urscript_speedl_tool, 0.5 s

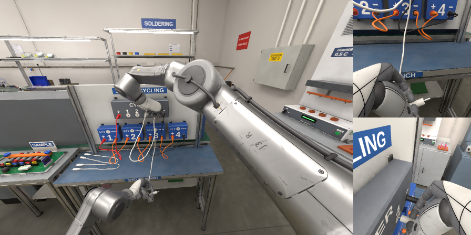R -123 286 591, -14 89 43, 99 12 7, 0, tips 18 42 122, 19 61 123, 7 48 68, -11 47 60. L -118 599 361, 56 82 13, 22 0 -98, 0, tips 18 -40 122, 20 -61 123, 7 -47 73, -11 -44 65. Base. Camera 1339, 0 44 90, 100 0 0

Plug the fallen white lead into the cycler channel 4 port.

speedl(in_tool([0.006, -0.001, 0.004, 0.02, 0.01, -0.04]), a=5) # right
rq_move(255) # right
set_thumb([0.000, 0.000, 0.000]) # right
set_index([0.000, 0.000, 0.000]) # right
set_middle([0.000, 0.000, 0.000]) # right
set_ring([0.000, 0.000, 0.000]) # right
speedl(in_tool([0.000, 0.000, 0.000, 0.00, 0.00, 0.00]), a=5) # left
rq_move(255) # left
set_thumb([0.000, 0.000, 0.000]) # left
set_index([0.000, 0.000, 0.000]) # left
set_middle([0.000, 0.000, 0.000]) # left
set_ring([0.000, 0.000, 0.000]) # left
set_base([0.000, 0.000, 0.000])
